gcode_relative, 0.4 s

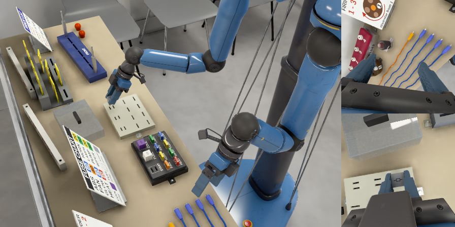R 532 -379 74, 53 -1 -85, -1 -100 0, 27. L 459 270 255, 50 7 -87, -81 -33 -49, 94. Base. Camera 846 779 1216, -32 -61 -72, -89 45 1

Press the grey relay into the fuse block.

T1 G91 G1 X-3.9 Y67.1 Z33.4 A0.0 B0.0 C0.0 S18.9
